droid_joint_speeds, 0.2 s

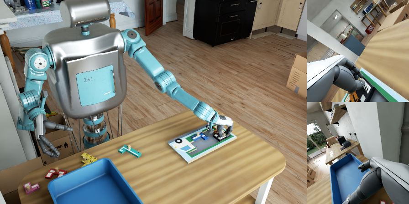R joints 9 21 18 141 32 -88 83, 465 -283 1023, 53 67 -52, 66 -71 -23, 96, tips 15 -12 123, 21 106 124, 4 106 125. L joints 60 13 -15 39 -28 -80 72, 633 449 838, -6 22 -97, -33 -92 -19, 6, tips 16 -35 124, 21 -55 125, 4 -57 125. Torso joints 301. Base. Camera 1310 -431 1706, -70 47 -54, 55 83 0

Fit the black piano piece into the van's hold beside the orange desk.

[0.00, 0.00, 0.00, 0.00, 0.00, 0.00, 0.00, 0.00, 0.000, 0.000, 0.000, 0.000, 0.000, 0.000, 0.000, 0.000, 0.000, 0.02, -0.01, -0.01, -0.07, -0.01, 0.04, 0.03, 1.00, 0.000, 0.000, 0.000, 0.000, 0.000, 0.000, 0.000, 0.000, 0.000, 0.000, 0.000, 0.000, 0.00]
